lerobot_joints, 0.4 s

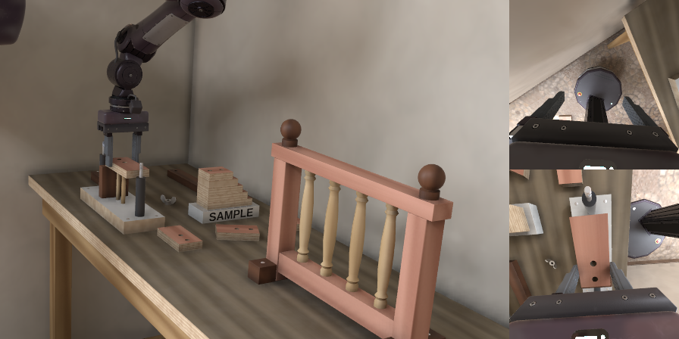R joints 75 69 -112 124 -62 -23 89, 304 -268 133, 0 0 -100, -78 63 0, 55. L joints -32 2 -12 136 -18 -105 42, 271 144 179, 0 -1 -100, 24 -97 0, 110. Torso joints 859. Base. Camera -1167 -1043 540, 93 28 -24, 31 -95 7
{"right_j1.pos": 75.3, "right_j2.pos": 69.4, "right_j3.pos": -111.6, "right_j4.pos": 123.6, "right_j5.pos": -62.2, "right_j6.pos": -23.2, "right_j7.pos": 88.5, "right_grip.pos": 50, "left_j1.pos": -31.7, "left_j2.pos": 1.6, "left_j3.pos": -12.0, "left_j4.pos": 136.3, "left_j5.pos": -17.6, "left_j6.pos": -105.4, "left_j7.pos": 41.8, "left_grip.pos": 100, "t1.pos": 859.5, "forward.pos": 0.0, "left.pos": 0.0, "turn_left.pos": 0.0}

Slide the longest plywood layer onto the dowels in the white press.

{"right_j1.pos": 74.5, "right_j2.pos": 67.1, "right_j3.pos": -115.2, "right_j4.pos": 120.5, "right_j5.pos": -57.3, "right_j6.pos": -24.6, "right_j7.pos": 86.9, "right_grip.pos": 41, "left_j1.pos": -31.7, "left_j2.pos": 1.5, "left_j3.pos": -12.0, "left_j4.pos": 136.4, "left_j5.pos": -17.6, "left_j6.pos": -105.6, "left_j7.pos": 41.7, "left_grip.pos": 100, "t1.pos": 858.5, "forward.pos": 0.1, "left.pos": 0.0, "turn_left.pos": 0.0}
